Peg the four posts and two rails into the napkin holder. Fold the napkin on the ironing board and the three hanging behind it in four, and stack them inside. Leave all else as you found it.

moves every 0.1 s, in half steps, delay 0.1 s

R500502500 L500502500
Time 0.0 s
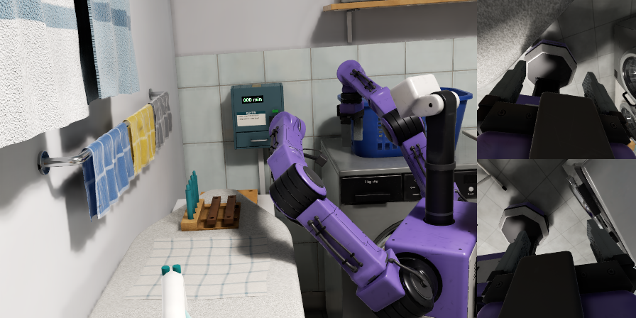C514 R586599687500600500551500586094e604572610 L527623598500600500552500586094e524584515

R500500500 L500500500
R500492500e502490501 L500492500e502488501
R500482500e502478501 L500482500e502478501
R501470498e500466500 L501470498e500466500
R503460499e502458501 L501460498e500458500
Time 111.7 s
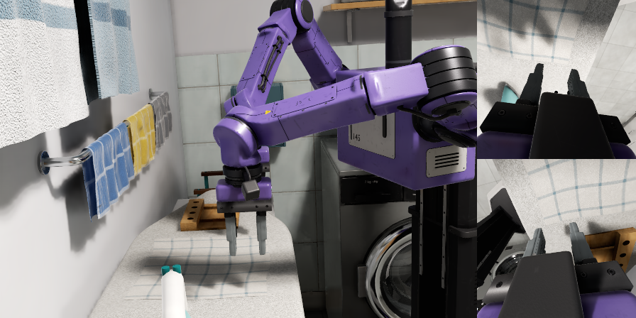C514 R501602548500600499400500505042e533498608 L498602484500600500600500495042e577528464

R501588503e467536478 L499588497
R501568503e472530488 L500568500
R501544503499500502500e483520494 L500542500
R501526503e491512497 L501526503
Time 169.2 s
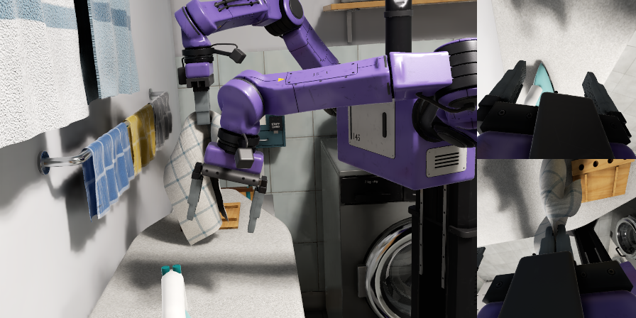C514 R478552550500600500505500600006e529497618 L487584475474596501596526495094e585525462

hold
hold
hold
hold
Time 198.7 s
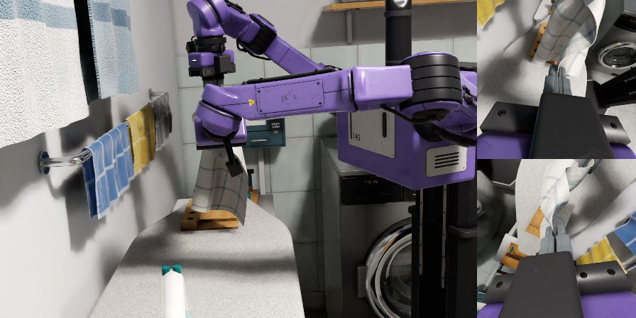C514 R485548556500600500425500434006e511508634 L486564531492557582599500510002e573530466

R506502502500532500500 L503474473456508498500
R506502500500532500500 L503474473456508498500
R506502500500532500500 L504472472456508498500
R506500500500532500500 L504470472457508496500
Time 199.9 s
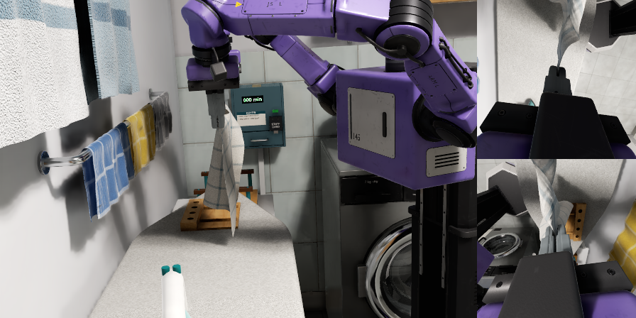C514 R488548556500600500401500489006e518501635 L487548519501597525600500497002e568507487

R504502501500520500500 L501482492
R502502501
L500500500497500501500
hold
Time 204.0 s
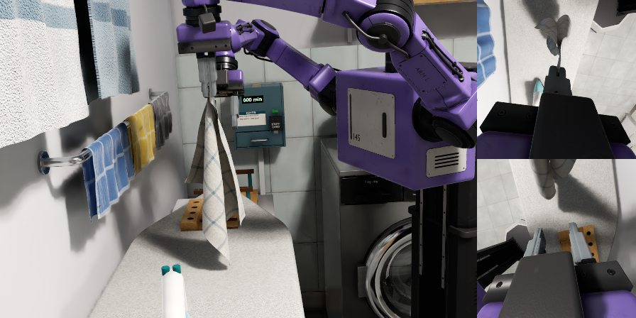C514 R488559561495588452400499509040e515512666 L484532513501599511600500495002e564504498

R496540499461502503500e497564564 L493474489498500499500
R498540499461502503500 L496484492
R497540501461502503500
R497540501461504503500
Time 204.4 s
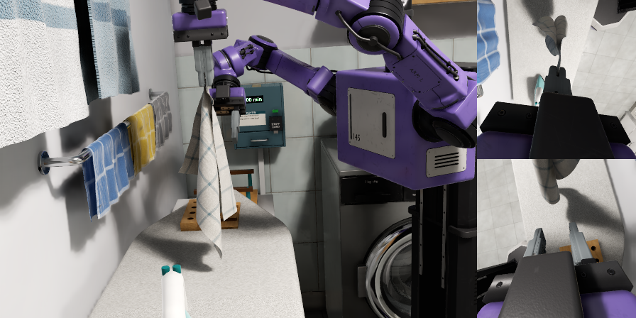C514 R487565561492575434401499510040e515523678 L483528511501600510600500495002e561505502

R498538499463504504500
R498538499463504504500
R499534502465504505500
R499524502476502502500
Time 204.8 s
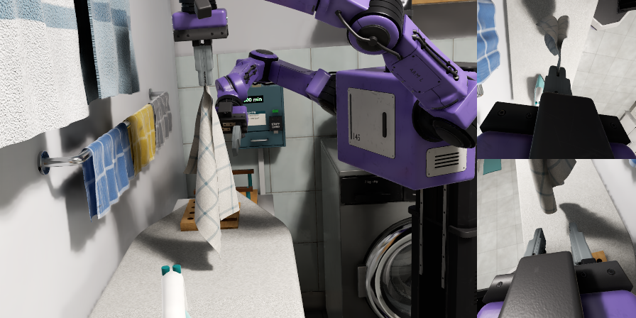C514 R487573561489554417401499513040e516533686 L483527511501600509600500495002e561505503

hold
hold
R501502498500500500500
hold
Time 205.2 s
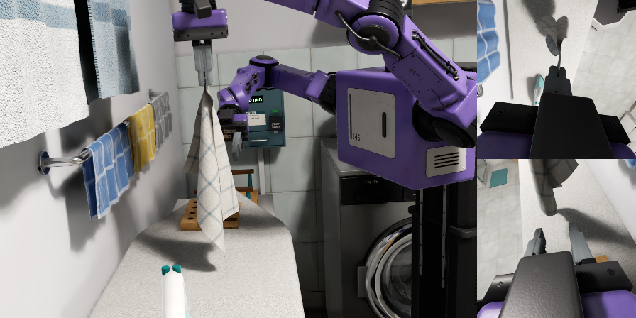C514 R487575561488547413401500514040e517538689 L483527511501600509600500495002e561505503

hold
hold
hold
hold
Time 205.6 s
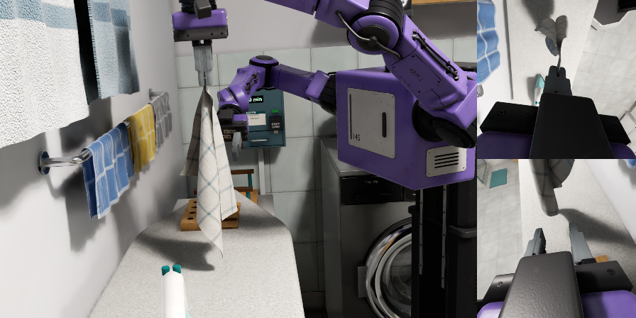C514 R487575561488547413401500514040e517538689 L483527511501600509600500495002e561505503

hold
hold
hold
hold
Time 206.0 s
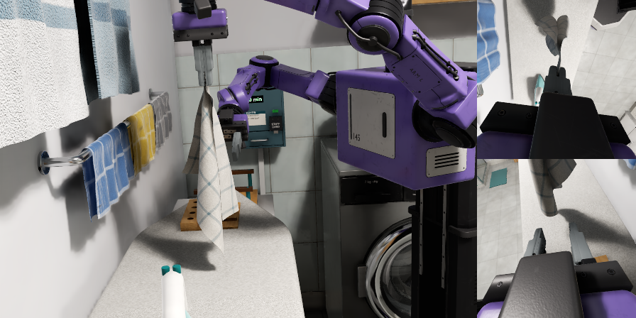C514 R487575561488547413401500514040e517538689 L483527511501600509600500495002e561505503

hold
hold
hold
hold
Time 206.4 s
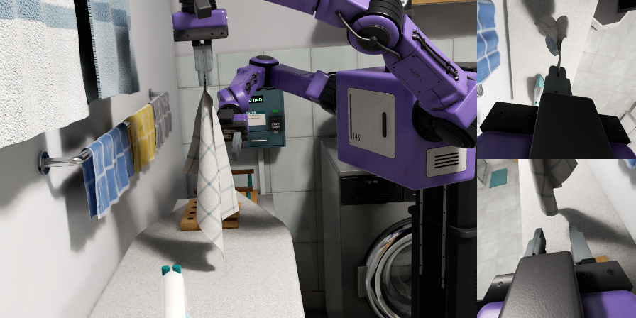C514 R487575561488547413401500514040e517538689 L483527511501600509600500495002e561505503

hold
hold
hold
R504504495496500501504 L500504500499514502500
R508504488493500502500 L500506500497528501500
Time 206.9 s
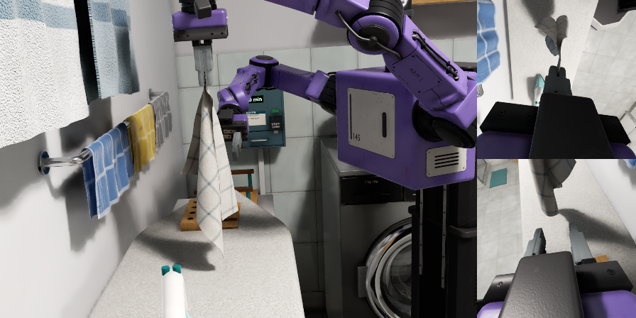C514 R487575561488547413401500514043e517538689 L483527511501600509600500495002e561505503

R512504483491502501500 L502508501497538501500
R514502484491502501500 L503508499499540502500
R512502483491502501500 L503506499499540502500
R512502483490502503500e494494492 L503506499499540502500
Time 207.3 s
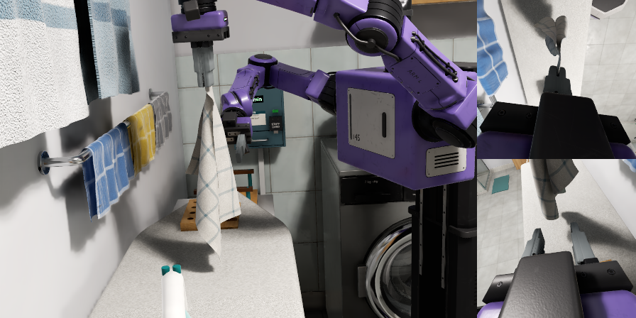C514 R489575558487542410401500515044e516537688 L483528511502600508596501472002e560505502

R512504483490502503500e493496491 L502506501499540502500
R514504484489500500500e493502495 L500508500499540502500
R514504484491500501500e491518497 L500506500499538502500
R514504484491500501500e489536500 L503506499499538502500
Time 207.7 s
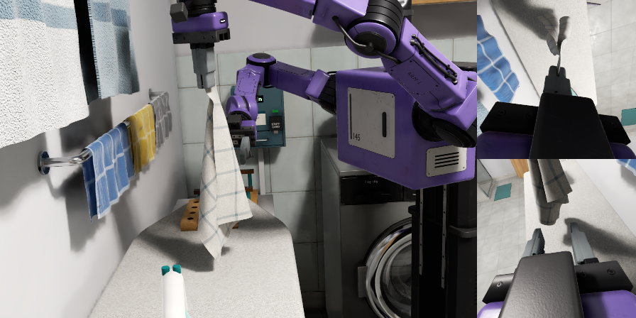C514 R491575555486536408401500515044e515536686 L483529511502600507586501449002e560506501

R514504484490500503500 L503506499499538502500
R512502483489500502500 L503508499499540502500e495510490
R512504483491502501500 L502508501497540501500e494512492
R512504485491502501500 L500506500497540501500
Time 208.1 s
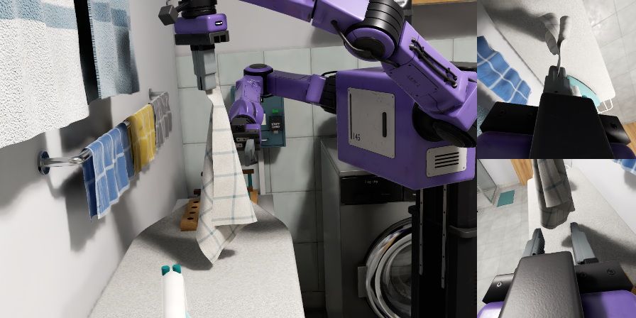C514 R493575552485531406401499515044e513544686 L484530511503600506571502429002e559508499

R512504485491502501500 L501506498499538502500
R512502485490502503500 L503506499499538502500
R514502484490500503500 L503506499499538502500
R514502484489500502500 L502508501499540502500
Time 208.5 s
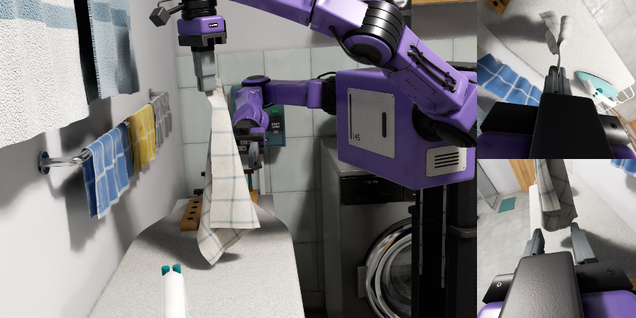C514 R495576549484525405401499517044e511553685 L484530511503600504551502414002e559509498

R514504484489500500500 L500508500499540502500
R512504485489502500500 L500506500499540502500
R512504485491502501500 L500506500499538502500e503500499
R512504485491502501500e500548489 L502506501499538502500
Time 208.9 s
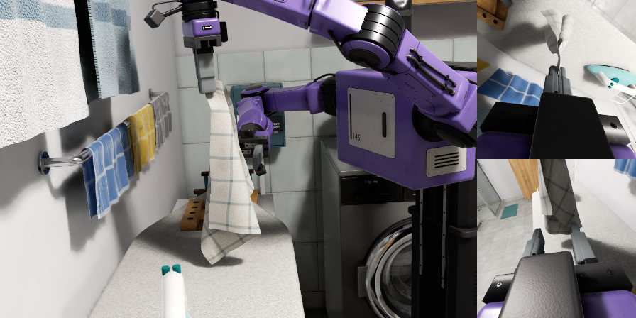C514 R498576546483519403401500517044e510561684 L484531511503600503528502404002e558511497

R514502484490500503500e501550485 L503506499499540504500
R513504486490500503500 L501506498499540504500
R512504483490502503500 L501506498499540502500e503498497
R512504483491502501500 L500508500497538501500
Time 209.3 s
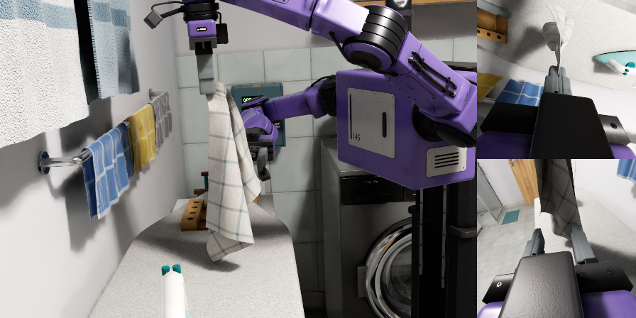C514 R500576544483513402402499517044e510569682 L484532510501600502503502400002e559511495

R512502483489502500500e506550483 L501506503497538501500
R513502486489500500500e510552484 L502506501499538502500
R513504486491500501500e514556484 L501506498499540502500
R511504487491502501500e514552484 L501506498499538502500e503498497
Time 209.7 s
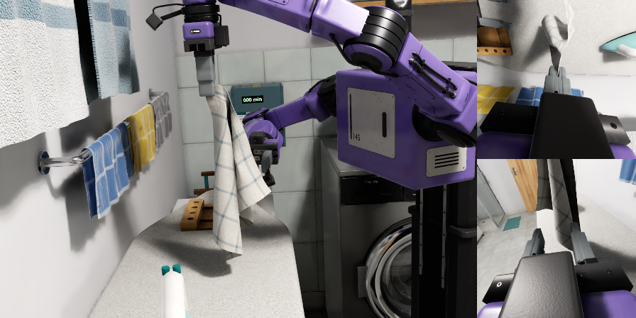C514 R502576541482507402402500518044e511578679 L484533511501600500478501402002e559512494

R508502490e511536487 L500506500499526502500
Re505518493
hold
hold
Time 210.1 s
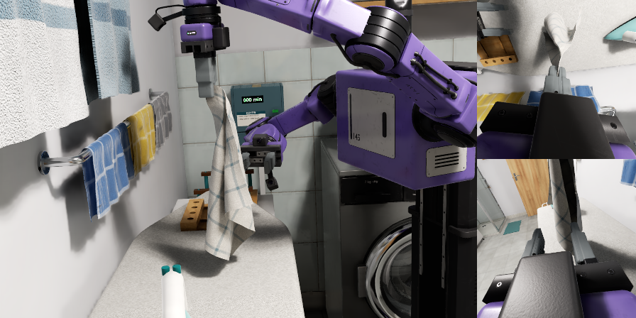C514 R503576539481504402402500519044e514585676 L484533510500600500464500407002e559512493

hold
hold
hold
hold
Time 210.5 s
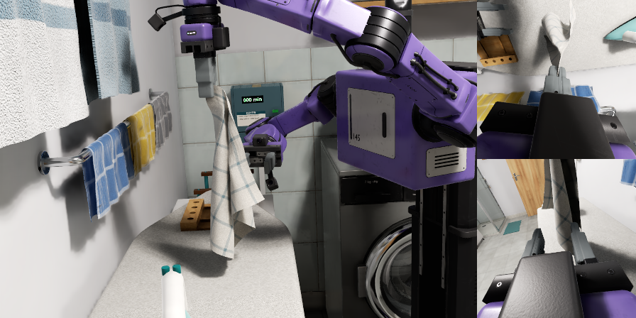C514 R503576539481504402402500519044e514586676 L484533510500600500464500407002e559512493

hold
hold
hold
hold
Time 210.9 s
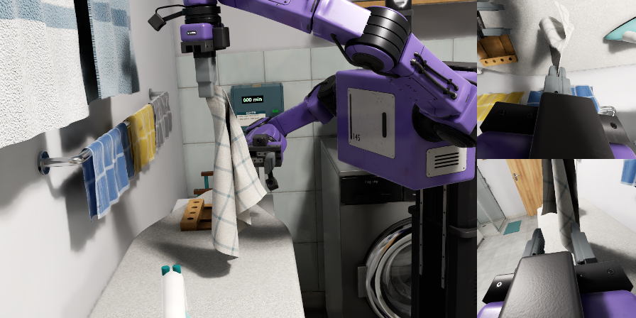C514 R504576539481504402402500519044e514586676 L484533510500600500465500407002e559512493

hold
hold
hold
hold
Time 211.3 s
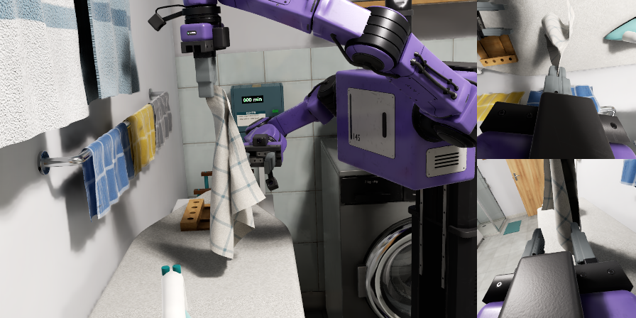C514 R504576539481504402402500519044e514586676 L484533510500600500465500407002e559512493

hold
hold
hold
hold
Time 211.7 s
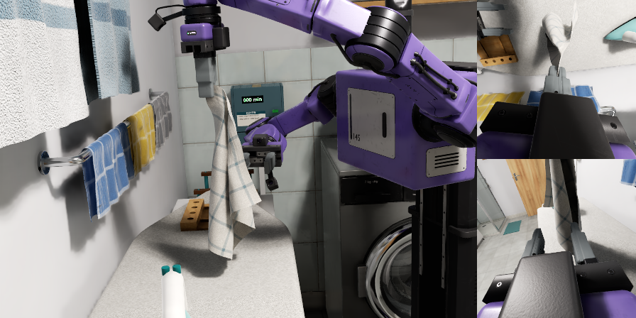C514 R504576539481504402402500519044e514586676 L484533510500600500465500407002e559512493

hold
hold
hold
hold
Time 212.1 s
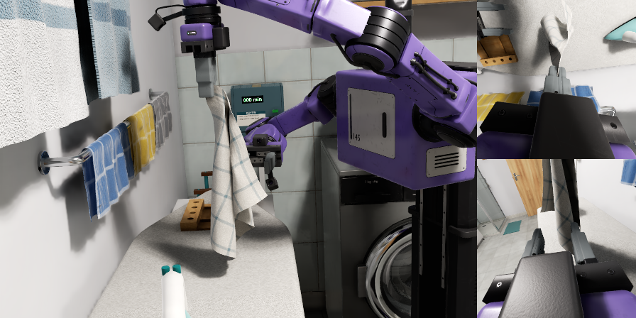C514 R504576539481504402402500519044e514586676 L484533510500600500465500407002e559512493

hold
hold
hold
hold
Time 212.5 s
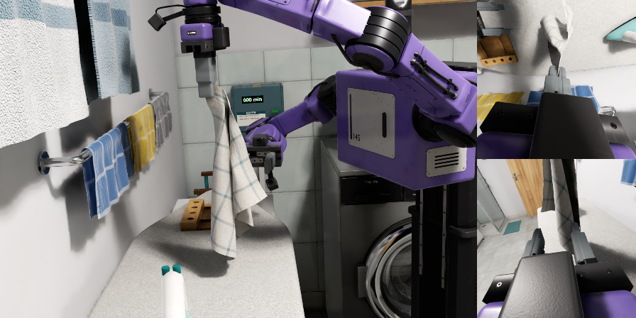C514 R504576539481504402402500519044e514586676 L484533510500600500465500407002e559512493

hold
hold
hold
hold
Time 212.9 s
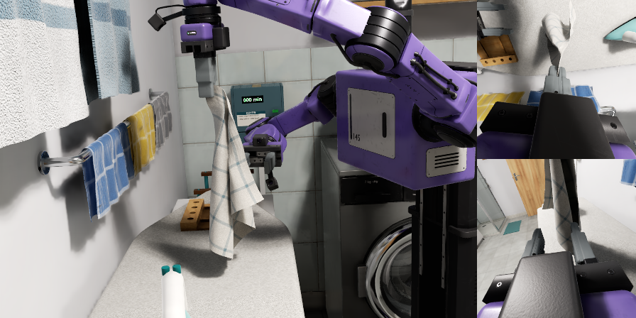C514 R504576539481504402402500519044e514586676 L484533510500600500465500407002e559512493

hold
R494502504502498501500 L500500500500490500500
R486502510 L501500498500482500500
R480500514504498499500e497476514 L501500498500474500500
R480500514504500499500 L500500500500474500500
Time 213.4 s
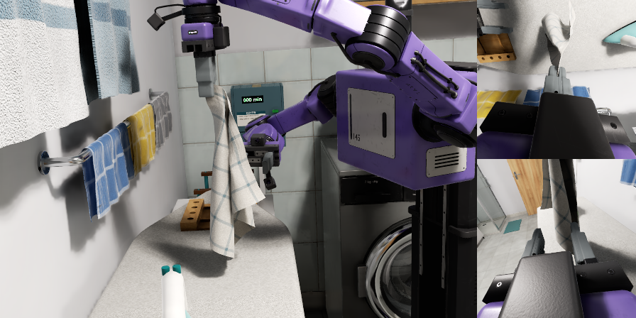C514 R502576540482505402402500518044e513584677 L484533510500600500471500404002e559511493

R483498513506500500500 L500500500500472500500
R483500513506498500500 L501500498500472500500
R481500512507498498500e495468513 L501500498500472500500
R480500514 L501500498500474500500
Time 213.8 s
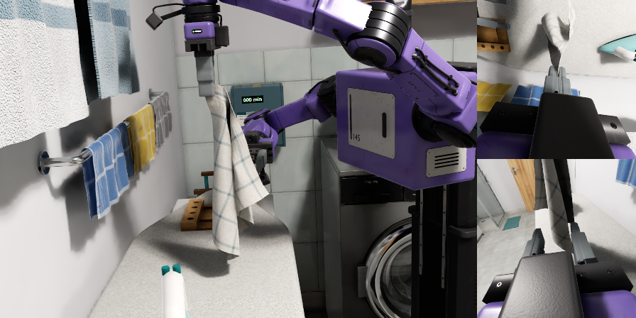C514 R499576542482508402402499518044e513579680 L484533510500600500486500401002e560510494

R483500513504498499500 L501500498500474500500
R483500513504498499500 L501500498500472500500
R483500513507498498500 L501500498500472500500
R483500513 L502500501500472500500
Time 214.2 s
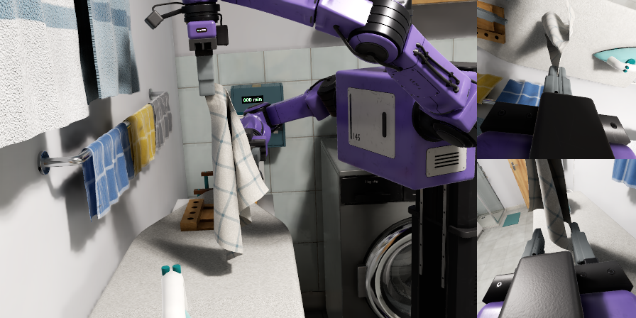C514 R495575545484512402401500517044e512574682 L484532510500600500506500400002e561509495

R480500514506500500500 L502500501500472500500
R482500515504498499500 L502502501500472500500
R482500515506498500500 L501500498500474500500
R483500511 L501500498500474500500
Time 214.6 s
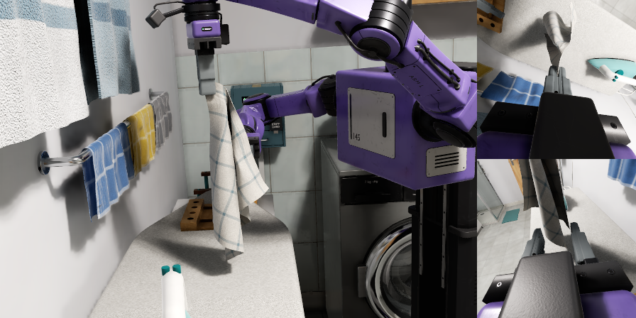C514 R492575547484515402401499516044e512567684 L484532510500600500521500402002e561507496

R487500508504500499500 L501500498500474500500
L501502498500472500500
L501500498500472500500
L501500498500472500500
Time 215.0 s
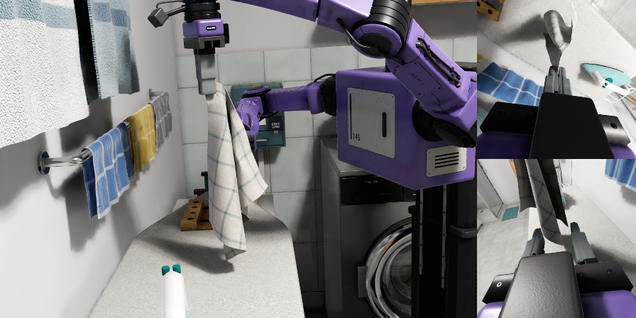C514 R490575549485518403401500515044e512561685 L484532509500600500540500408002e562506497

L500500500500472500500
L500500500500472500500
L500500500500474500500
L501500498500474500500
